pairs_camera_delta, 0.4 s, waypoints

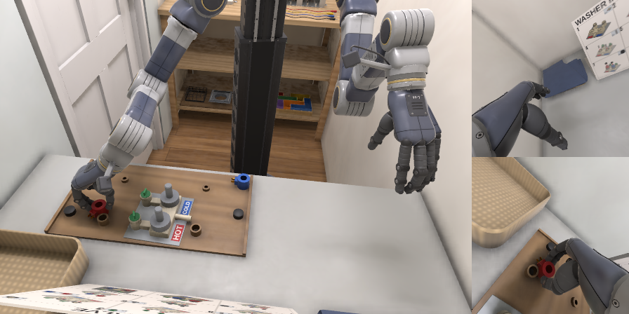R -333 115 781, -3 75 67, -100 -5 2, 28, tips 15 23 124, 24 67 125, 6 66 125, -10 40 65, -21 40 58. L 282 14 602, -5 75 65, -14 -65 74, 96, tips 15 12 123, 21 -106 124, 4 -106 125, -13 -107 122, -28 -104 102. Base. Camera 657, 4 -74 -67

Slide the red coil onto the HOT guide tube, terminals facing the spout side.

R: position x=+4 y=-26 z=-24 rotation rx=+0.1 ry=-8.9 rz=-7.6 grip=-16 thumb thumb_x=+1 thumb_y=+9 thumb_z=-2 index index_x=-1 index_y=-6 index_z=-2 middle middle_x=+0 middle_y=-5 middle_z=-2 ring ring_x=+0 ring_y=+0 ring_z=-4 little little_x=+1 little_y=+1 little_z=-4 | L: position x=+0 y=+0 z=+0 | base forward=+0 left=+0 turn_left=+0.0
